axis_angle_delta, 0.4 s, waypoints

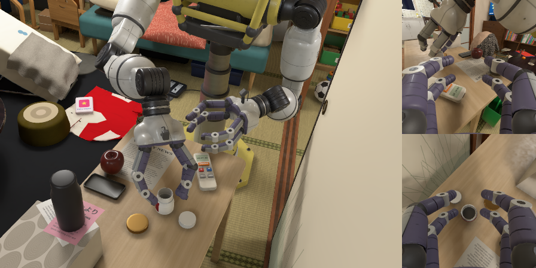R 903 214 91, 47 44 -77, 68 -73 0, 65, tips 29 -45 235, 29 45 235, -29 45 235, -29 -45 235. L 613 183 110, 82 -56 -14, -56 -83 2, 80, tips 29 53 234, 29 -53 235, -29 -53 235, -29 53 235. Camera 1573 559 986, -71 -27 -65, -43 90 9

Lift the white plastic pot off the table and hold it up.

right position: 0.0 0.0 0.0; gripper: 3.6; thumb: 0.0 1.5 0.0; index: 0.0 -1.3 0.0; middle: 0.0 -1.3 0.0; ring: 0.0 1.3 0.0
left position: 0.0 0.0 0.0; thumb: 0.0 0.0 0.0; index: 0.0 0.0 0.0; middle: 0.0 0.0 0.0; ring: 0.0 0.0 0.0
